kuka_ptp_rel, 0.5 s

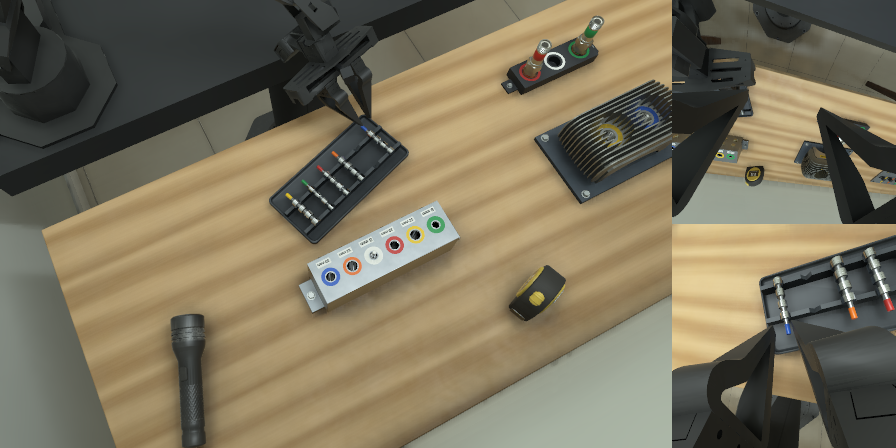R joints 64 22 103 -51 36 -97, 363 -55 41, 61 21 -77, 32 -95 -1, 17. L joints 63 28 49 -1 103 62, 287 43 208, 1 2 -100, 0 100 2, 66. Camera 731 -288 747, -30 16 -94, 46 89 1

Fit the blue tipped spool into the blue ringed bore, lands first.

R: PTP_REL {A1 0.00, A2 2.04, A3 -0.62, A4 -2.04, A5 0.14, A6 0.80}
R: GRIP(16.6)
